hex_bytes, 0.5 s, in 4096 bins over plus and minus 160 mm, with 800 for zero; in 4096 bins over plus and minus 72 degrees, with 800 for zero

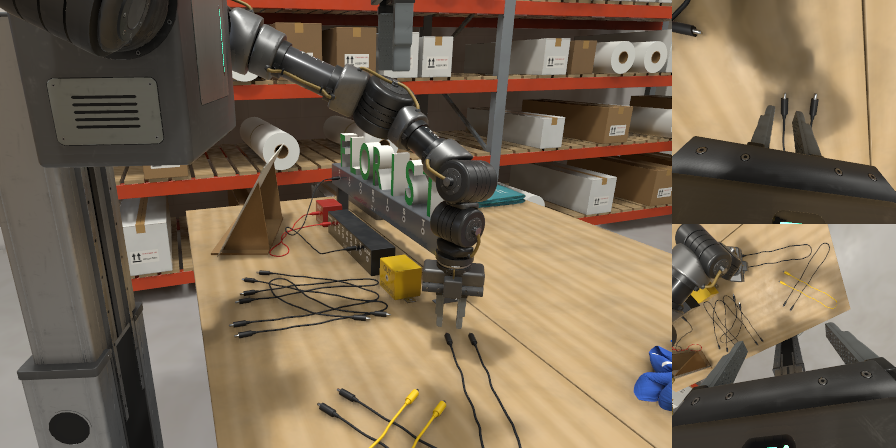R 74 -4 657, 0 100 0, 5 0 -100, 110. L 219 480 829, 2 100 9, 97 0 -23, 26. Base. Camera 530, 0 32 95, 100 1 0

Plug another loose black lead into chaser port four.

8008008008008008000007C580B97B7F9802822C29800800800
